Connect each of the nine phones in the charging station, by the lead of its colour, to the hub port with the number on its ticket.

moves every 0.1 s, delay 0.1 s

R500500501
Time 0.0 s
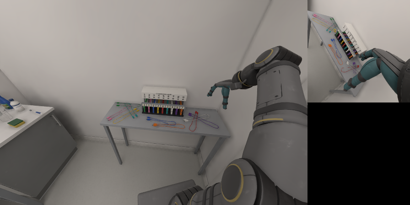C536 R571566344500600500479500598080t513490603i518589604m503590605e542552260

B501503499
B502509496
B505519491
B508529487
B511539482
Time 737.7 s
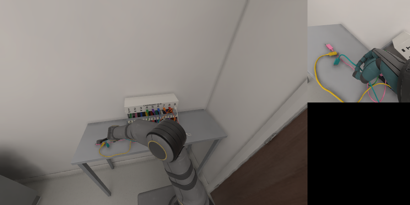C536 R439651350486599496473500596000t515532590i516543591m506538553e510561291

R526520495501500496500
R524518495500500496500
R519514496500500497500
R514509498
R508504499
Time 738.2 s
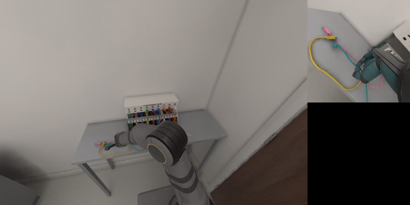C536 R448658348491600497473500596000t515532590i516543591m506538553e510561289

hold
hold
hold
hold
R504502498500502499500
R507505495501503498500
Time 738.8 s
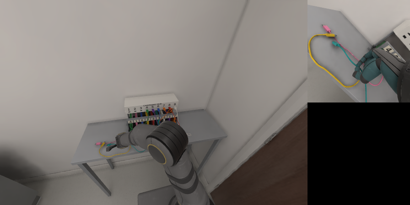C536 R449659348492600498473500596000t515532590i516543591m506538553e510560289

R512510490501504497500
R514514488501504497500
R512515490501503497500
R508514493
R504509496500500498500
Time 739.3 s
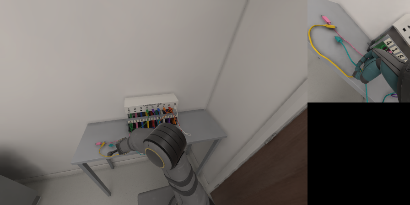C536 R454665343496600500478500598000t515532590i516543591m506538553e508561287

hold
hold
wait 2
Ri502493495
Rt500502498i500499498m500500502
Rt500494500i499509500m500499506
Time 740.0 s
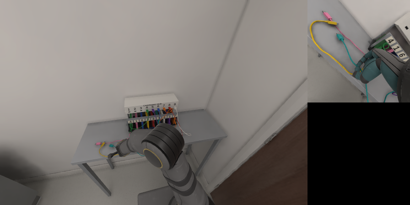C536 R454666343497600499478500598000t515532590i516543591m506538553e507561287

Rt500490501i498514500
Rt500488502i498515501m500499507
Rt500493500i499509500
Rt500497500i500503500m499500504
hold
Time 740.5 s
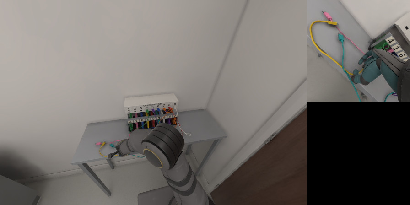C536 R454666343497600499478500598013t514521591i514558591m506536561e507561287

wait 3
R501498500
R501496500
R501491501
R499487501500501501500
R496483502500504504500
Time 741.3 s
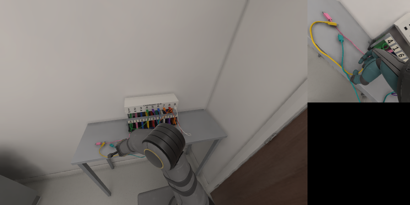C536 R454664343497600499478500598013t514521591i515558591m505536562e509560286

R491483503500508508500
R485486505500513514500
R480490507500517518500
R477493507500520520500
R475494507501520521500
